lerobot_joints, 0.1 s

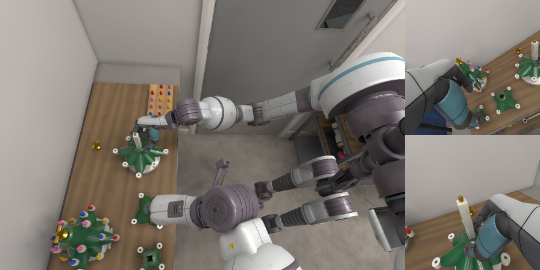R joints 28 22 -8 115 12 -73 70, 733 -223 137, 42 49 -76, 77 -63 2, 21, tips 21 29 153, 23 85 155, 9 56 78. L joints 117 47 -96 124 63 -78 77, 622 83 336, 0 0 -100, -100 9 0, 35, tips 22 -20 153, 22 -96 154, 8 -55 93. Torso joints 540. Base. Camera 614 178 995, -14 -44 -88, -99 12 10
{"right_j1.pos": 27.7, "right_j2.pos": 21.6, "right_j3.pos": -8.2, "right_j4.pos": 115.4, "right_j5.pos": 12.3, "right_j6.pos": -73.1, "right_j7.pos": 70.0, "right_grip.pos": 18, "right_thumb_x.pos": 21.3, "right_thumb_y.pos": 28.8, "right_thumb_z.pos": 152.8, "right_index_x.pos": 22.5, "right_index_y.pos": 84.6, "right_index_z.pos": 154.8, "right_middle_x.pos": 9.0, "right_middle_y.pos": 55.9, "right_middle_z.pos": 78.4, "left_j1.pos": 116.6, "left_j2.pos": 46.7, "left_j3.pos": -96.4, "left_j4.pos": 124.4, "left_j5.pos": 63.2, "left_j6.pos": -77.5, "left_j7.pos": 76.8, "left_grip.pos": 30, "left_thumb_x.pos": 21.5, "left_thumb_y.pos": -19.6, "left_thumb_z.pos": 153.0, "left_index_x.pos": 21.8, "left_index_y.pos": -96.0, "left_index_z.pos": 154.4, "left_middle_x.pos": 8.2, "left_middle_y.pos": -54.6, "left_middle_z.pos": 92.8, "t1.pos": 540.0, "forward.pos": 0.0, "left.pos": 0.0, "turn_left.pos": 0.0}

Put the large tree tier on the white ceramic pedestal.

{"right_j1.pos": 26.3, "right_j2.pos": 21.4, "right_j3.pos": -8.4, "right_j4.pos": 114.5, "right_j5.pos": 11.6, "right_j6.pos": -70.9, "right_j7.pos": 70.2, "right_grip.pos": 5, "right_thumb_x.pos": 25.1, "right_thumb_y.pos": 54.0, "right_thumb_z.pos": 145.9, "right_index_x.pos": 26.5, "right_index_y.pos": 58.9, "right_index_z.pos": 147.5, "right_middle_x.pos": 9.0, "right_middle_y.pos": 56.0, "right_middle_z.pos": 78.3, "left_j1.pos": 116.6, "left_j2.pos": 46.7, "left_j3.pos": -96.4, "left_j4.pos": 124.4, "left_j5.pos": 63.2, "left_j6.pos": -77.5, "left_j7.pos": 76.8, "left_grip.pos": 30, "left_thumb_x.pos": 20.8, "left_thumb_y.pos": -19.1, "left_thumb_z.pos": 153.0, "left_index_x.pos": 21.8, "left_index_y.pos": -96.1, "left_index_z.pos": 154.4, "left_middle_x.pos": 8.1, "left_middle_y.pos": -54.6, "left_middle_z.pos": 92.9, "t1.pos": 540.1, "forward.pos": 0.0, "left.pos": 0.0, "turn_left.pos": 0.0}
